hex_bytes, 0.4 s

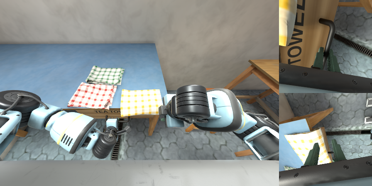R 109 393 185, -9 95 30, 1 30 -95, 34. L -135 554 217, 0 69 72, 1 72 -69, 12. Base. Head 0 52. Camera 1251, 0 79 62, 100 0 0

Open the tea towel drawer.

800800800800800800B1E8008DF71B7F97FE806FFF800800800800800
